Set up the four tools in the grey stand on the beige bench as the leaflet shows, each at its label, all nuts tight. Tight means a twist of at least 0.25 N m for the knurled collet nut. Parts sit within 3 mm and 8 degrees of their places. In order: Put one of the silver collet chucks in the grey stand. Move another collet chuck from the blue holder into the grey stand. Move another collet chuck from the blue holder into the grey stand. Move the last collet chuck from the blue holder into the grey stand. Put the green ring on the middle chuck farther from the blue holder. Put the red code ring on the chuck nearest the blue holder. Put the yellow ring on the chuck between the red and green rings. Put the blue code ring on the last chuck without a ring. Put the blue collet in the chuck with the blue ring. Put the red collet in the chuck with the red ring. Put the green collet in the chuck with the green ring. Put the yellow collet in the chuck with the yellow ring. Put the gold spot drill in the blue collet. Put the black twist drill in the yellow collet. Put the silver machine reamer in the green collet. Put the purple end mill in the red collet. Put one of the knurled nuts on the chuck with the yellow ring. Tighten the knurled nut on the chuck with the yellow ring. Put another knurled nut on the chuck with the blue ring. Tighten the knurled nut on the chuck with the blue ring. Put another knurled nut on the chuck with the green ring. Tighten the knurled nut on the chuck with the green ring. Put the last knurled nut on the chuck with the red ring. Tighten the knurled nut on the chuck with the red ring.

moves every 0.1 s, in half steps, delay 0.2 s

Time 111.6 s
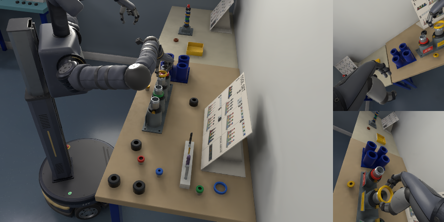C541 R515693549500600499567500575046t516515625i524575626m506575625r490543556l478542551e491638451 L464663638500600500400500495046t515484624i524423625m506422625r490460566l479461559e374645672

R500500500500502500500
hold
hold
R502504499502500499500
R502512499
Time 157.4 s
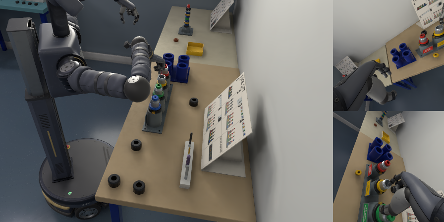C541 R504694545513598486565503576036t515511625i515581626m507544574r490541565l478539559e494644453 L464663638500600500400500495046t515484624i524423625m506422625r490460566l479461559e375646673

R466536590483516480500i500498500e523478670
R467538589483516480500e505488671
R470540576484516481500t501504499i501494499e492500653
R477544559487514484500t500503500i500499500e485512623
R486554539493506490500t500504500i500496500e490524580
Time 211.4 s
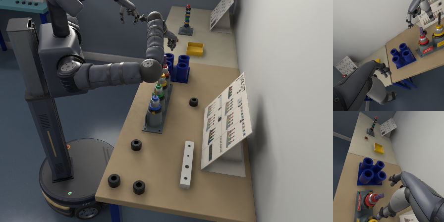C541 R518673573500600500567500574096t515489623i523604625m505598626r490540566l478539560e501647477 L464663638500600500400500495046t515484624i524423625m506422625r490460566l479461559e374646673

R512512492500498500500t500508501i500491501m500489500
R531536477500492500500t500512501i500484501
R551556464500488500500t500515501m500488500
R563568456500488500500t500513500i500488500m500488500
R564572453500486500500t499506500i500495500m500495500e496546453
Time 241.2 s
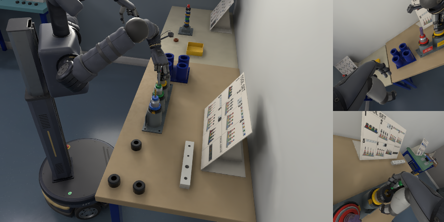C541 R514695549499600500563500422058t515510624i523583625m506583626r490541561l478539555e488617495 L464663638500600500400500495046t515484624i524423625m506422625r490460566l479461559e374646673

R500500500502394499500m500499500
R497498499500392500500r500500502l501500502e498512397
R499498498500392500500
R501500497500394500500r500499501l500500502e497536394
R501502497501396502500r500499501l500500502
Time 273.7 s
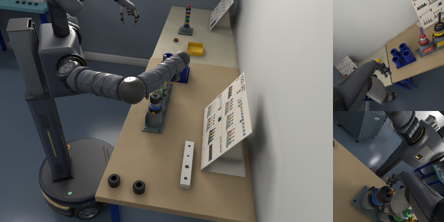C541 R507695500500600501401500484057t515510624i524583625m506583625r490540566l479539559e488643443 L464663638500600500400500495046t515484624i524423625m506422625r490460566l479461559e374646673

R501500497499394498500e506456542
R500500500499410498500e499460528
R500498500499432498500e497472515
R499500498499462498500
R499500498498486501500
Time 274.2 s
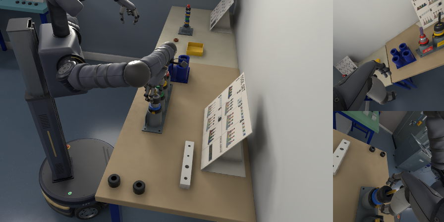C541 R507695500500600501449500414057t515510624i524583625m506583625r490540566l479539559e490634452 L464663638500600500400500495046t515484624i524423625m506422625r490460566l479461559e374646673

R502500499
R501500502500500500500
Rt500502500i500498500m500498500
R500500500499502498500t500505500i500495500m500495500
R499500498500506500500m500495500
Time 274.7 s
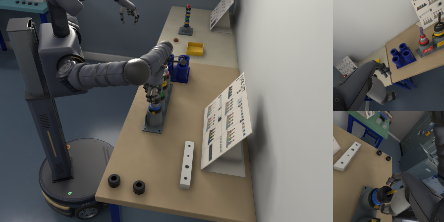C541 R507695500500600500455500411057t515510624i524582625m506583625r490540566l479539559e490633452 L464663638500600500400500495046t515484624i524423625m506422625r490460566l479461559e374646673

R499500498500508500500t500505500i500495500m500495500
R500500500500508500500t500504500i500495500m500495500
R500500500500512500500t500499500i500495500m500495500
R500500500500516500500t500501500i500499500m500499500
R500500500502528499500t501510499i499496500m500496499r500500499l500500499
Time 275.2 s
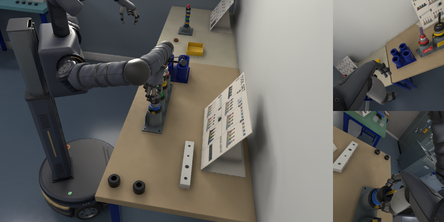C541 R507695500500600500448500415046t515515625i524576626m506576626r490540566l479539559e490634452 L464663638500600500400500495046t515484624i524423625m506422625r490460566l479461559e374646673

R500500500502546499500t501519497i499492498m500492497r500500497l500500497e497500495
R500500500500572500500t502523495i498488497m500489496
R500500500500594500500r500500497e490506476
R500500500500604500500t502523495i498487498m500488497r500500497l501501498
R500500500500608500500l501501498e474510450
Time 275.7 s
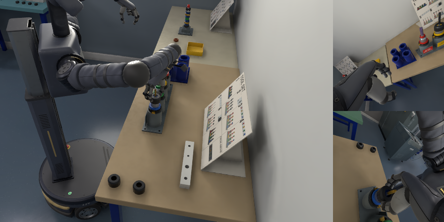C541 R507695500500600500411500454042t514517624i524575625m506575625r490540562l479540557e489635449 L464663638500600500400500495046t515484624i524423625m506422625r490460566l479461559e374646673

R500500500500608500500t503523495r500500497l501501498
R499500498502606499500l500500498e461540425
R499500498502606499500r500501497l500500498
R499500498500608500500
R499500498500608500500l500501498
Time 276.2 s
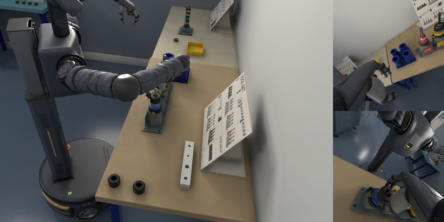C541 R507695500500600500420500560042t514517624i524574626m507575625r490540558l479540553e479642432 L464663638500600500400500495046t515484624i524423625m506422625r490460566l479461559e374646673

R499500498500606500500
R499500498500606500500m499488497r499501499
R499500498499604498500
R499500498499598498500
R499500498499594498500r500502499
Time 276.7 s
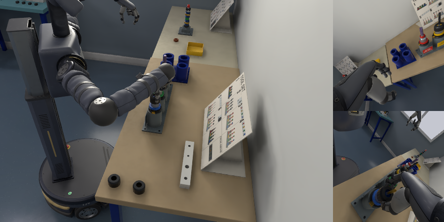C541 R507695500499600500498500600042t514517624i524574626m506575625r490542557l478541551e462653415 L464663638500600500400500495046t515484624i524423625m506422625r490460566l479461559e374646673

R499500498499590498500
R497500499499590498500
R497500499497590499500
R498500501497590499500
R497500499497592499500
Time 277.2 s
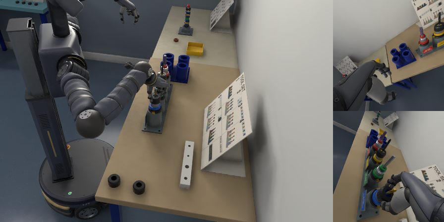C541 R507695500499600501580500559042t514518624i524575626m505575625r490543556l478541551e455658411 L464663637500600500400500495046t515484624i524423625m506422625r490460566l479461559e374646673

R497500499497596499500
R498500501497600499500
R498500501496604500500e584416585
R498500501496606502500e578412599
R500500500496606502500
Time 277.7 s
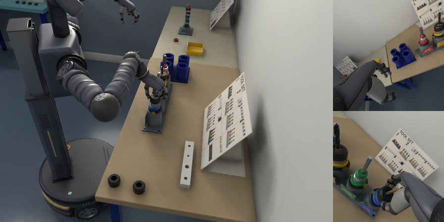C541 R507695500500600502598501480042t514518624i524575626m505575625r490543556l478541551e471643424 L464663637500600500400500495046t515484624i524423625m506422625r490460566l479461559e375646673

R500500500496608500500e559444600
R498500501496608500500e542440598
R498500501496608502500e526440588
R500500500496596502500e514458567
R500500500498574501500
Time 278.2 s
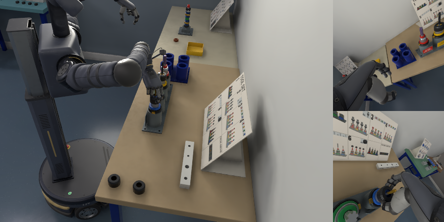C541 R507695500500600501534501406042t514518624i524575626m505575625r490543556l478541551e484626448 L464663637500600500400500495046t515484624i524423625m506422625r490460566l479461559e374646673

R500498500498548501500
R500500500498522501500
hold
hold
hold
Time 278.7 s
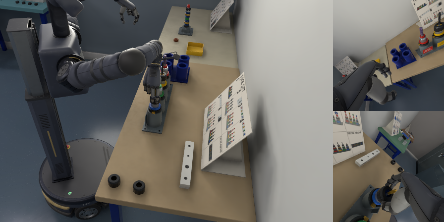C541 R507695500500600500496500400042t515518624i524575626m505575625r490543556l478541551e486624454 L464663638500600500400500495046t515484624i524423625m506422625r490460566l479461559e375646673

R500500500500496500500t502513498i499492498m500493498
R500500500500490500500t500501500i500499500m500499500
R500500500500486500500t500499500i500501500m500501500
R500500500500480500500t499498500i500503500m500503500
R500500500501462502500t499497500i500504500m500504500
R500500500501442502500t499494500i500507500m500507500r500499502l500499502e485496476
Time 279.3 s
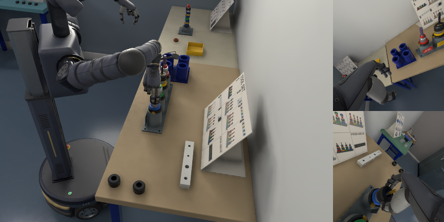C541 R507695500500600500504500400045t515515624i524576626m505576626r490543556l478541551e485624453 L464663638500600500400500495046t515484624i524423625m506422625r490460566l479461559e375646673

R500498500502420499500t500495500m501506500r500497503
R499498498502404499500t500498500i500503500m501503500r500497505l500498505
R499500498500396500500r500499506l500499503e461528421
R500502500500394500500r500500505
R498500501502394499500r500499503l501500502
